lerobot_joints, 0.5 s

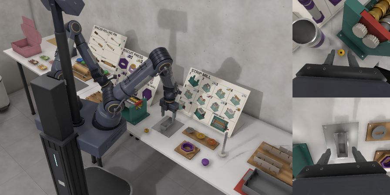R joints 46 28 18 116 -46 36 17, 352 -388 73, -1 1 -100, -18 -98 -1, 70. L joints 0 49 11 127 24 -11 98, 383 31 50, 22 -42 -88, -89 -46 -1, 41. Torso joints 561. Base. Camera -879 -945 1148, 71 41 -57, 50 -87 0
{"right_j1.pos": 46.2, "right_j2.pos": 28.4, "right_j3.pos": 17.6, "right_j4.pos": 115.7, "right_j5.pos": -46.3, "right_j6.pos": 35.6, "right_j7.pos": 17.1, "right_grip.pos": 63, "left_j1.pos": -0.3, "left_j2.pos": 49.3, "left_j3.pos": 10.9, "left_j4.pos": 127.3, "left_j5.pos": 23.6, "left_j6.pos": -10.7, "left_j7.pos": 97.7, "left_grip.pos": 37, "t1.pos": 561.1, "forward.pos": 0.0, "left.pos": 0.0, "turn_left.pos": 0.0}

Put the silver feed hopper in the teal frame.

{"right_j1.pos": 45.9, "right_j2.pos": 29.7, "right_j3.pos": 16.0, "right_j4.pos": 115.8, "right_j5.pos": -48.4, "right_j6.pos": 33.5, "right_j7.pos": 18.5, "right_grip.pos": 63, "left_j1.pos": -0.3, "left_j2.pos": 49.3, "left_j3.pos": 10.9, "left_j4.pos": 127.3, "left_j5.pos": 23.6, "left_j6.pos": -10.7, "left_j7.pos": 97.7, "left_grip.pos": 37, "t1.pos": 561.1, "forward.pos": 0.0, "left.pos": 0.0, "turn_left.pos": 0.0}
